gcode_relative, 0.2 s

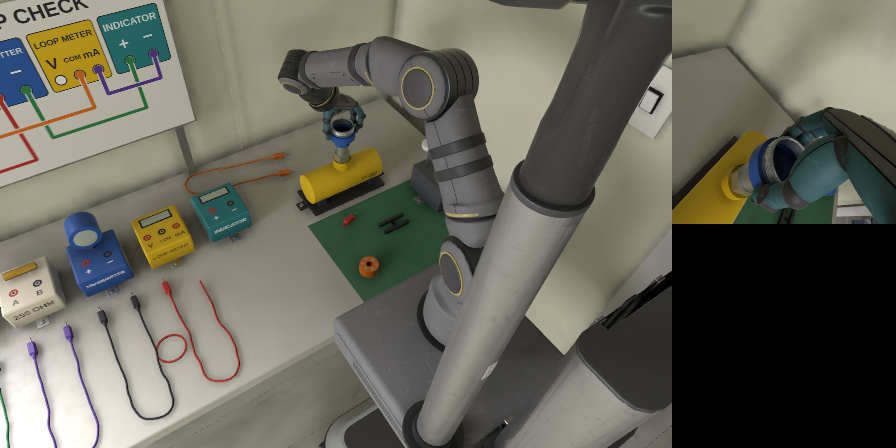R 541 -59 183, 1 2 -100, 1 -100 -2, 51, tips 13 8 105, 19 71 106, 3 72 106. Base. Camera -177 400 882, 54 -34 -77, -52 -85 0

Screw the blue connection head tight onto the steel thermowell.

G91 G1 X0.0 Y0.1 Z-1.0 A0.2 B-0.2 C-14.6 S35.3
